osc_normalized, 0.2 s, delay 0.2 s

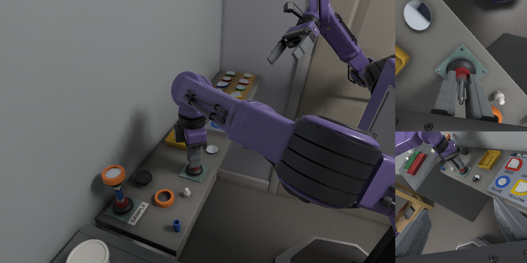R 354 -286 235, 47 73 -49, 61 -67 -43, 94. L 568 28 47, 1 0 -100, -44 90 0, 18. Base. Camera 436 521 518, 19 -78 -59, -97 -23 -1

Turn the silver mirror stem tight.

[0.000, 0.000, 0.000, 0.000, 0.000, 0.000, -1.00, 0.000, -0.003, 0.000, 0.000, -0.001, -0.072, 0.29, 0.000, 0.000, 0.000]
